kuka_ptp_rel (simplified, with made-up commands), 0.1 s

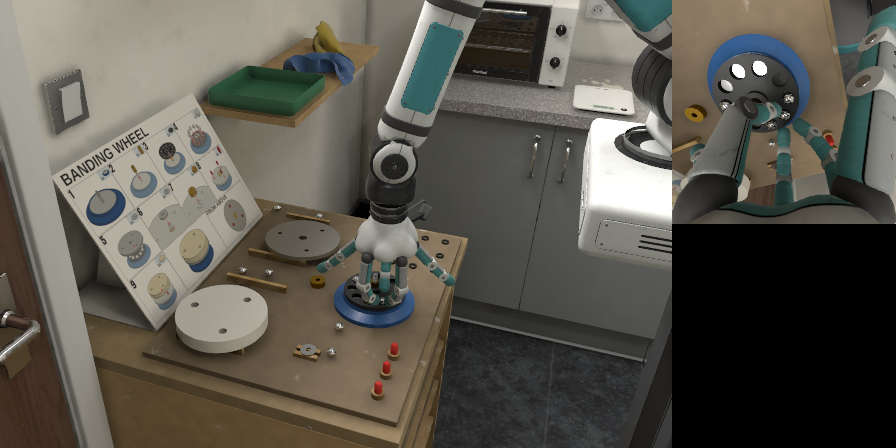R joints -19 38 125 0 16 -82, 443 132 914, 0 0 -100, -20 98 0, 23, tips 0 -19 147, 110 -36 132, 12 16 147, -12 16 146, -110 -36 132. Torso joints 823. Base. Camera 231 990 1562, 28 -81 -51, -94 -34 2

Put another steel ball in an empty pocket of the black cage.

PTP_REL {A1 -1.48, A2 -0.30, A3 -1.48, A4 -0.01, A5 1.77, A6 -1.01}
SET_index({index_x 0.9, index_y -0.4, index_z -0.9})
